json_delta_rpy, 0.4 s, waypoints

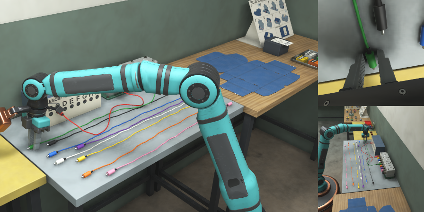R 809 300 14, 4 16 -99, -97 23 0, 22. Camera -126 1131 865, 41 -77 -49, -86 -50 6

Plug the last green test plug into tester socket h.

{"arm": {"position": {"x": 0.1, "y": 0.1, "z": 0.3}, "rotation": {"roll": 0.1, "pitch": -0.1, "yaw": -0.7}, "grip": 0.00}}
